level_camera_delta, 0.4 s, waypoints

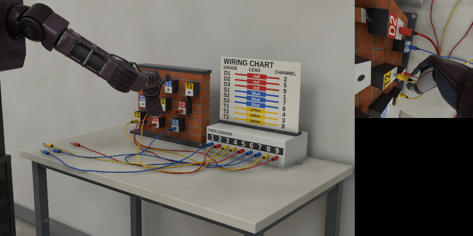R -92 420 2050, -19 35 92, 32 91 -28, 8, tips 12 24 104, 13 55 106, 5 36 59, -8 35 52, -18 33 47. Base. Camera 561, 0 22 98, 100 0 0

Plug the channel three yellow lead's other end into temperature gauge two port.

R498500498501499500496t501504501i500494500m500501503r500499503l501500502 B500500500
